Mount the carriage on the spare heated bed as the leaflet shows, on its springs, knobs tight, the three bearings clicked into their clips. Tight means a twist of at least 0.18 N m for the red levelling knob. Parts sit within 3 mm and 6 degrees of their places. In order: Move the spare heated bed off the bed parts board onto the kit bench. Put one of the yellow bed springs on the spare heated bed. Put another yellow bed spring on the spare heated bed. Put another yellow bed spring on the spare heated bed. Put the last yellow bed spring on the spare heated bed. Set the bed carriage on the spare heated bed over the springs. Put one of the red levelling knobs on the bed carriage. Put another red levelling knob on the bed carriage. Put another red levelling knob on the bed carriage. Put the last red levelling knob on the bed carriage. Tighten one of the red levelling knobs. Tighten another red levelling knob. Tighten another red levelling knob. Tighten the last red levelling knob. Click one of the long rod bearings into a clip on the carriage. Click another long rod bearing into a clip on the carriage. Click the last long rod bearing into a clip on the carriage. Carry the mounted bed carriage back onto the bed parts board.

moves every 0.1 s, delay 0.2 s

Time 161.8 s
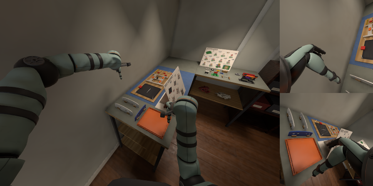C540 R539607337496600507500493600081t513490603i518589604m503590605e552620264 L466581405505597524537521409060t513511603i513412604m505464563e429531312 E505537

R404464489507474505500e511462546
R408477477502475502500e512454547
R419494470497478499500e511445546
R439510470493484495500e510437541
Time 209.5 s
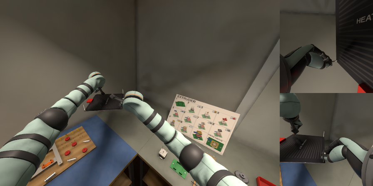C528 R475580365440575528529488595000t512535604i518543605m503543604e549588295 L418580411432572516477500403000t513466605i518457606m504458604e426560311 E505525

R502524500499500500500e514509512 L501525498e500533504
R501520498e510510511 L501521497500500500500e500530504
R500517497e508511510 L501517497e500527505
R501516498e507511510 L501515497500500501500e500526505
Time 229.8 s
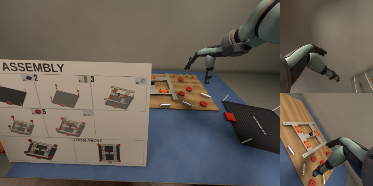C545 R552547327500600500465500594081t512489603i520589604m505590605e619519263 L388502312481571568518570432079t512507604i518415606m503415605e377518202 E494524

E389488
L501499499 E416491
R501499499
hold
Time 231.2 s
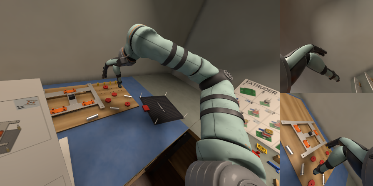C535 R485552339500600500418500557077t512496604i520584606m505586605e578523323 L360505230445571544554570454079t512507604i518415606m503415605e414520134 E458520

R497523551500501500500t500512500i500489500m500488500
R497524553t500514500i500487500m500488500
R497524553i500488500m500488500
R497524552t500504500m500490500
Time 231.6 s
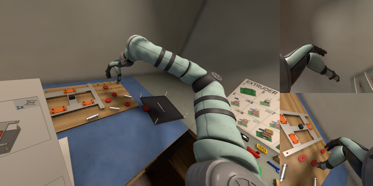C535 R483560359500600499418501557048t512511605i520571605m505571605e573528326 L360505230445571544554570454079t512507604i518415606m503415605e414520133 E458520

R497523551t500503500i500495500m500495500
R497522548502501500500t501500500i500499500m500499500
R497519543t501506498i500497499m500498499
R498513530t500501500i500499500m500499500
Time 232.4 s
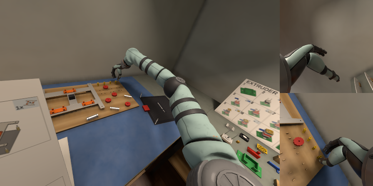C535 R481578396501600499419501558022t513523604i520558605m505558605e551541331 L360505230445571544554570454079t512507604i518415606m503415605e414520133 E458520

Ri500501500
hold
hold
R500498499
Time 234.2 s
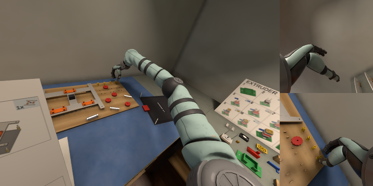C535 R480580397501600500419501558023t513522604i520557605m505557605e550542331 L360505230445571544554570454079t512507604i518415606m503415605e414520133 E458520

R501507499
hold
hold
hold
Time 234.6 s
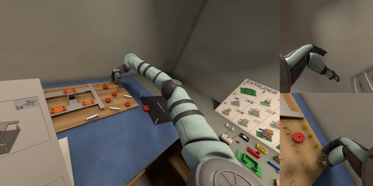C535 R480585397501600500419501558023t513522604i520557605m505557605e550545331 L360505230445571544554570454079t512507604i518415606m503415605e414520133 E458520

Rt500505500i500496500m500495500
hold
Rm500495500
Rt500503500i500496500m500495499
Rt500503501m500495500
Rt500503500i500496500m500495500
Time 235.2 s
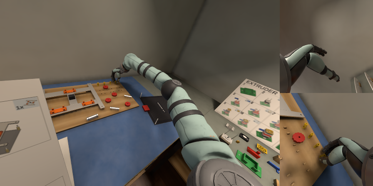C535 R480585397501600500419501558014t513526604i520554605m505553605e550545331 L360505230445571544554570454079t512507604i518415606m503415605e414520133 E458520

Rt500504500i500496500m500495500
Rt500505500i500496500m500495500
Rt500502500i500496500m500499500
Rt500500499i500496500m500500499
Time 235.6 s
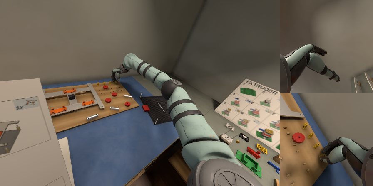C535 R480585397501600500419501558007t513529605i520549605m505547606e550545331 L360505230445571544554570454079t512507604i518415606m503415605e414520133 E458520

Rt500499499i500495500
Rt500503499i500497500m500498499
Rt500508498i499500499m500496499
Rt500507498m500497499
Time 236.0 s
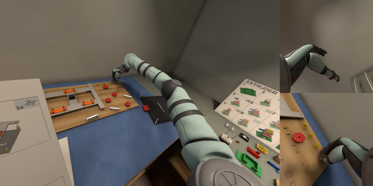C535 R480585397500600500419501558004t513529604i520545606m505547605e550545331 L360505230445571544554570454079t512507604i518415606m503415605e414520133 E458520

Rt500506499
Ri500499499
Rt500504499i500498499
hold
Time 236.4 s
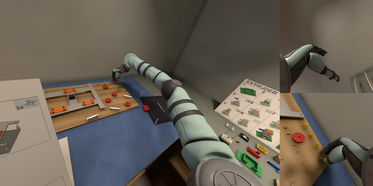C535 R480585397501600500419501558003t513531604i520546605m505547605e550545331 L360505230445571544554570454079t512507604i518415606m503415605e414520133 E458520

R501494498
R501487498
R502478498
R503470498
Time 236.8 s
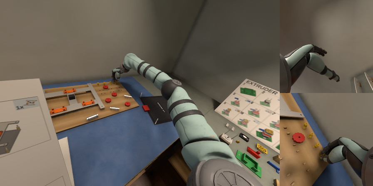C535 R480584397501600500419501558003t513531604i520546605m505547605e550544331 L360505230445571544554570454079t512507604i518415606m503415605e414520133 E458520

R513470493
R530477483500498500500e537486498
R545486476499496500500e554488494
R553493472499495500500t500505499m500496499
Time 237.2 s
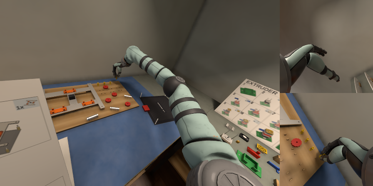C535 R482574396500600500419500558003t513531604i520546605m505547605e553540331 L360505230445571544554570454079t512507604i518415606m503415605e415520133 E458520

R556497470499494500500
R556499469499494500500
R554499470499495500500
R550499473498495500500
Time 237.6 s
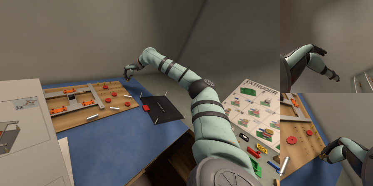C535 R503570384500600501415500553003t513531605i520546605m506546606e579535325 L360505230445571544554571454079t512507604i518415606m503415605e414520133 E458520

R539502479498496500500
R521509488
R508510495
R503505498499499499500
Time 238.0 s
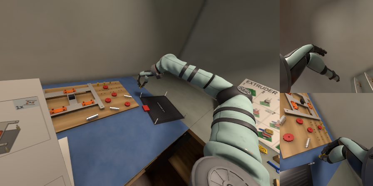C535 R524571373500600501412499547003t513531605i520546605m506546606e598530314 L360505230445571544554571454079t512507604i518415606m503415605e414521133 E458520

hold
hold
hold
hold
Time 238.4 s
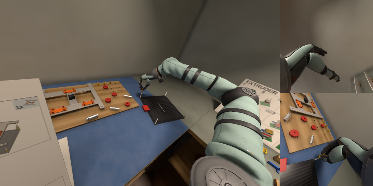C535 R526574372501600500411501546002t513531605i520546605m506546606e600530312 L360505230445571544554570454079t512507604i518415606m503415605e414520133 E458520

hold
hold
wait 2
R501500500
R502503502
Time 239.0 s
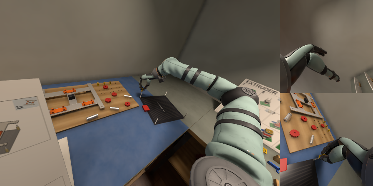C535 R526574372501600500411501546002t513531605i520546605m506546606e600530312 L360505230445571544554570454079t512507604i518415606m503415605e414520133 E458520

R501503501
R500502500
R500502499
R501503499
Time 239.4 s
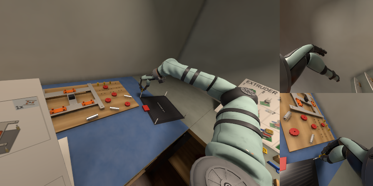C535 R526575373501600500411501546002t513531605i520546605m506546606e600530312 L360505230445571544554570454079t512507604i518415606m503415605e414520133 E458520

R501504499
R501506499
R500510499
R500515499
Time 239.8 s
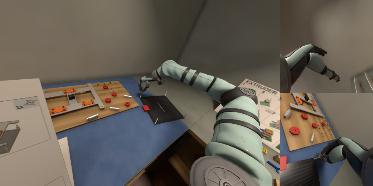C535 R526578373501600500411501546002t513531605i520546605m506546606e600530313 L360505230445571544554570454079t512507604i518415606m503415605e414520133 E458520

R501516499
R501515499
R501509499
hold
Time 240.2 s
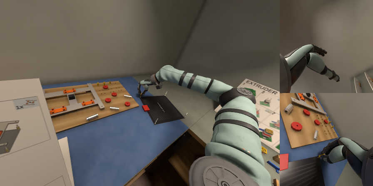C535 R526585373501600500411501546003t513531605i520546605m506546606e600531313 L360505230445571544554570454079t512507604i518415606m503415605e414520133 E458520

hold
hold
Rt500503499i500499500m500498499
Rt501500500i500501500m500499500
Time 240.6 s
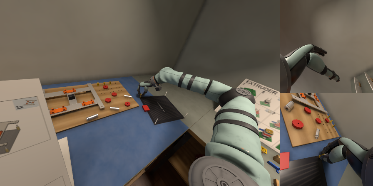C535 R526586373501600500411501546003t513531605i520546605m506546606e600532313 L360505230445571544554570454079t512507604i518415606m503415605e414520133 E458520

Rt500499500m500501500
R500498499t500498500i500502500m500502500
Rt499498500i500502500m500503500
Rt499497500i500503500m500503500
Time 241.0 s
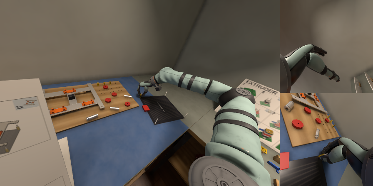C535 R526586373501600500411501546005t514530605i520547605m506547606e600532313 L360505230445571544554570454079t512507604i518415606m503415605e414520133 E458520

Rt499493499i500509500m500509499
hold
hold
Rt500497500
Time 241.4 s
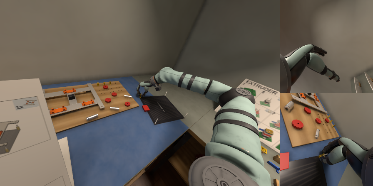C535 R526586373501600500411501546015t513525605i520553605m506553606e600532313 L360505230445571544554570454079t512507604i518415606m503415605e414520133 E458520

hold
hold
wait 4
R501493499
R501486499
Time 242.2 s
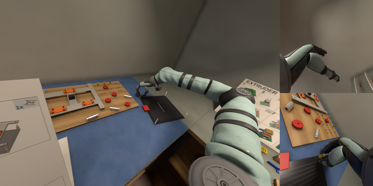C535 R526586373501600500411501546023t513521604i520557605m506557605e600532313 L360505230445571544554570454079t512507604i518415606m503415605e414520133 E458520

R497478501500501500500
R490470503500503501500
R475474507500507500500
R457486514500513500500e466508525
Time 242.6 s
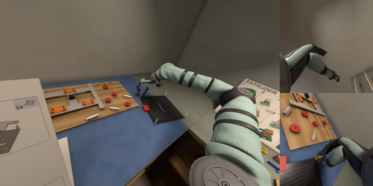C535 R525579373500600499412501547023t513521604i520557605m506557605e599531313 L360505230445571544554570454079t512507604i518415606m503415605e414520133 E458520

R444495518500517500500
R440498519501518500500
R440499519502518500500
R440499518502518500500
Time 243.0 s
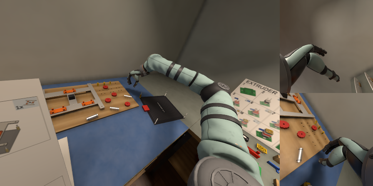C535 R506574380500600498423502564023t513521604i520557605m506557605e587534322 L360505230445571544554570454079t512507604i518415606m503415605e414520133 E458520

R443499517501518500500
R446499517502517500500
R459503512502512500500
R478510506502507500500e470505498
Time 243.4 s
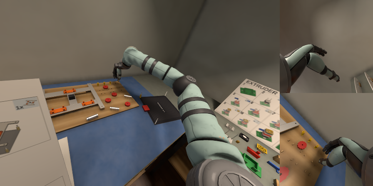C535 R480574389500600498443502582023t513521604i520557605m506557605e560537330 L360505230445571544554570454079t512507604i518415606m503415605e414520133 E458520

R493511502e487503499
hold
hold
hold
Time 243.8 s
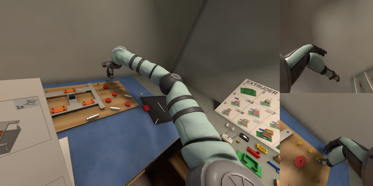C535 R472578391501600499451501587023t513521604i520557605m506557605e546538330 L360505230445571544554570454079t512507604i518415606m503415605e415520133 E458520

hold
hold
R502505498
R502512498
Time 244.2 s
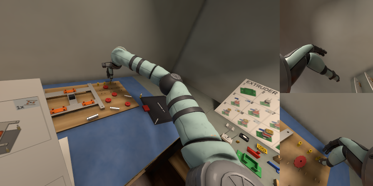C535 R471578391501600500450501587023t513521604i520557605m506557605e546538330 L360505230445571544554570454079t512507604i518415606m503415605e414520133 E458520

R502514499
R502513499
R501507499
hold
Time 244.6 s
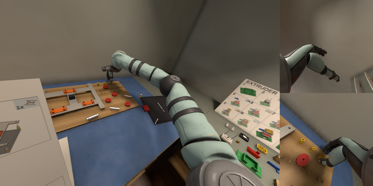C535 R472583391501600500450501587023t513521604i520557605m506557605e546540330 L360505230445571544554570454079t512507604i518415606m503415605e414520133 E458520

R501499498
hold
hold
Rt500503500i500499500m500497500
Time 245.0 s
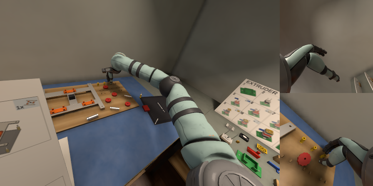C535 R472585391501600500450501587023t513521604i520557605m506557605e547541331 L360505230445571544554570454079t512507604i518415606m503415605e414520133 E458520

Rt500505500i500497500m500495500
Rt500505500
Rt500504500i500497500m500495500
Rt500504500i500496500m500495500
Rt500504500m500495500
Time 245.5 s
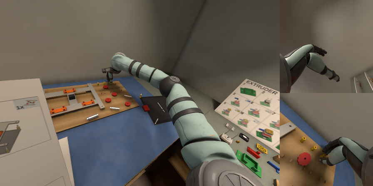C535 R472585391501600500450501587016t513525604i520554605m506553605e547541331 L360505230445571544554570454079t512507604i518415606m503415605e414520133 E458520

Rt500504500i500496500m500495500
Rt500504500i500496500m500495500
Rt500499500m499500500
Ri500496500
